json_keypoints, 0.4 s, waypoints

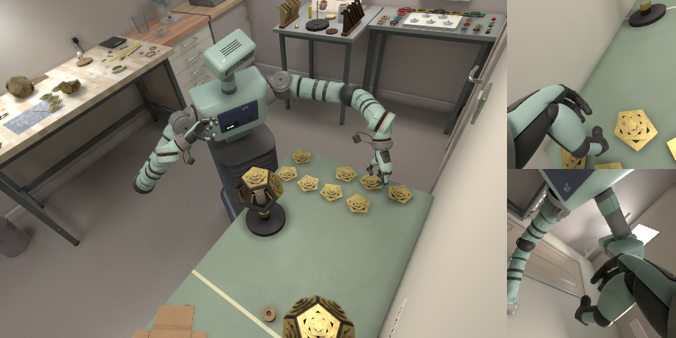R 349 -134 331, 60 80 11, -76 52 38, 13, tips 14 22 91, 14 57 92, 5 37 62. L 675 290 127, -14 -22 -96, -99 2 14, 13, tips 14 -21 91, 14 -58 91, 5 -37 62. Base. Camera 1139 -232 927, -67 16 -73, 39 91 -16
{"right": {"points": [277.3, -229.4, 318.6, 361.5, -142.6, 325.0, 336.4, -125.4, 337.6], "thumb": [13.9, 21.6, 90.8], "index": [14.4, 57.4, 91.8], "middle": [5.2, 36.8, 62.1]}, "left": {"points": [692.2, 316.7, 243.1, 659.0, 290.2, 129.6, 691.9, 289.5, 125.0], "thumb": [14.4, -21.3, 90.5], "index": [14.4, -57.6, 91.1], "middle": [5.3, -36.7, 62.3]}, "base": [0.0, 0.0, 0.000]}

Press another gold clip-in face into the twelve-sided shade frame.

{"right": {"points": [321.8, -138.5, 353.0, 387.8, -46.6, 309.7, 368.1, -29.2, 329.0], "thumb": [13.8, 21.7, 90.8], "index": [13.9, 56.8, 91.1], "middle": [5.2, 37.1, 62.0]}, "left": {"points": [701.2, 399.5, 189.9, 683.3, 398.0, 70.1, 716.1, 396.8, 69.7], "thumb": [14.3, -22.0, 90.6], "index": [14.3, -56.9, 91.1], "middle": [5.3, -36.7, 62.4]}}
